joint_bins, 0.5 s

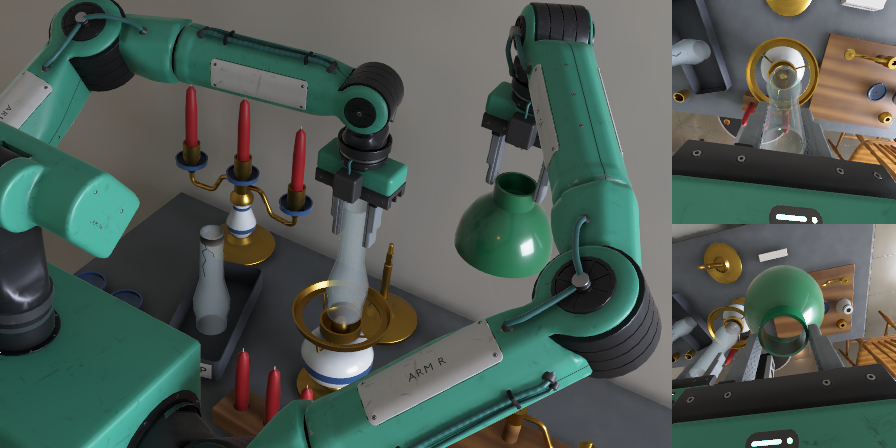R joints 137 42 -115 79 -58 104 -146, 599 -321 426, 0 0 -100, 0 -100 0, 55. L joints 121 -1 -96 78 121 -90 78, 513 -141 314, 0 0 -100, -1 -100 0, 37. Torso joints 512. Camera -403 -587 1105, 70 36 -61, 52 -85 8

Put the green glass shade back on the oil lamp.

128 128 128 128 128 128 128 106 120 129 125 134 123 134 131 63 128
